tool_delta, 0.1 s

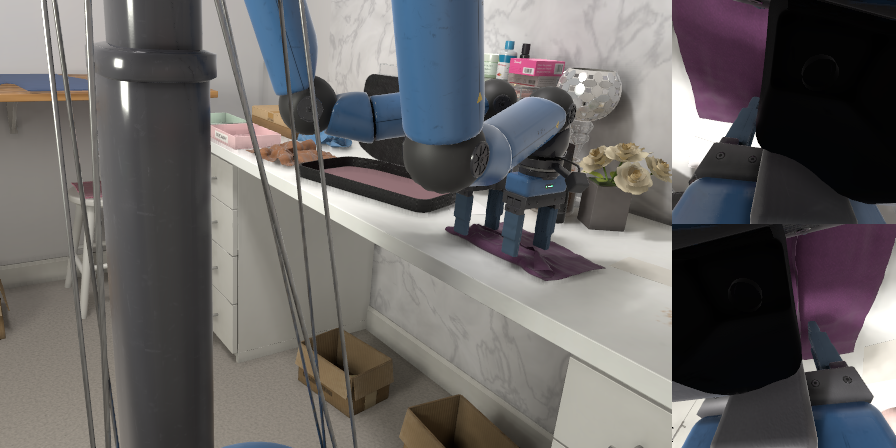R 340 340 942, 0 100 0, 85 -1 52, 66. L 279 342 1039, 0 100 0, -85 0 -52, 66. Base. Camera 1126, 2 32 95, 100 -6 0

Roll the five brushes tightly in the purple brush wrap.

R500502501500500500502 L500498501500500500502 B500500500
